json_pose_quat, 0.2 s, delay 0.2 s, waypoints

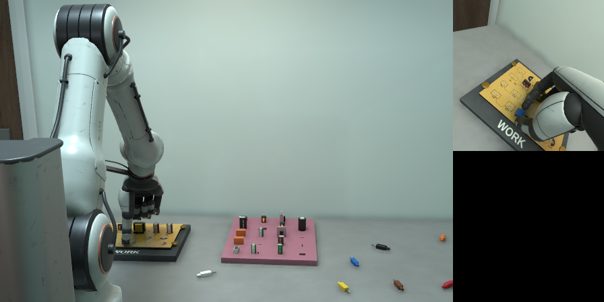R 657 107 57, -9 11 -99, 97 23 -6, 2, tips 29 51 177, 30 92 178, 8 57 91, -14 53 83, -30 54 77. Base. Camera -658 -344 593, 96 14 -23, 13 -99 -3
{"arm": {"position": [0.657, 0.107, 0.057], "rotation": [0.067, -0.619, -0.782, -0.016], "gripper": 0.002, "thumb": [0.029, 0.051, 0.177], "index": [0.030, 0.092, 0.178], "middle": [0.008, 0.057, 0.091], "ring": [-0.014, 0.053, 0.083], "little": [-0.030, 0.054, 0.077]}, "base": [0.000, 0.000, 0.000]}

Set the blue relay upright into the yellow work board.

{"arm": {"position": [0.657, 0.108, 0.058], "rotation": [0.038, -0.619, -0.784, 0.023], "gripper": 0.003, "thumb": [0.030, 0.050, 0.178], "index": [0.030, 0.093, 0.178], "middle": [0.008, 0.058, 0.091], "ring": [-0.014, 0.053, 0.084], "little": [-0.029, 0.053, 0.078]}, "base": [0.000, 0.000, 0.001]}
